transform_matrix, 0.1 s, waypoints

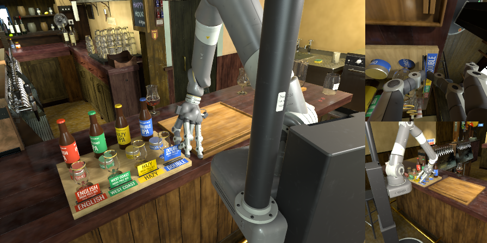R 417 191 98, -21 39 -90, -95 -29 9, 0, tips 0 -12 175, 30 102 174, 0 8 177, -30 99 175. Base. Camera -376 403 622, 85 -25 -46, -29 -95 -4
matrix: 0.228 -0.952 -0.206 0.417 -0.872 -0.294 0.393 0.191 -0.434 0.090 -0.896 0.098; gripper: 0.000; thumb: 0.000 -0.012 0.175; index: 0.030 0.102 0.174; middle: 0.000 0.008 0.177; ring: -0.030 0.099 0.175
base: 0.000 0.000 0.000

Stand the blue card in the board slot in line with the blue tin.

matrix: 0.227 -0.952 -0.206 0.416 -0.869 -0.294 0.398 0.193 -0.439 0.089 -0.894 0.094; thumb: 0.000 -0.002 0.171; index: 0.030 0.108 0.169; middle: 0.000 -0.007 0.170
base: 0.000 0.000 0.001
